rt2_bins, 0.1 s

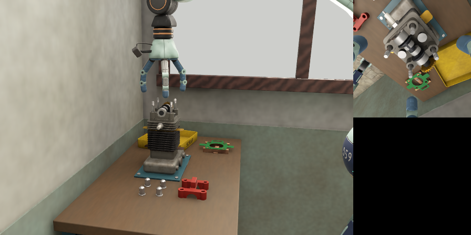R 584 -172 254, -1 0 -100, 13 -99 0, 121, tips 0 -69 146, 59 34 147, -60 34 147. Base. Camera 520 792 411, 2 -97 -25, -100 -3 1

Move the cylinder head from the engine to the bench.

0 129 127 119 128 128 130 36 128 128 128 128 128 128 128 128 128 128 128 128
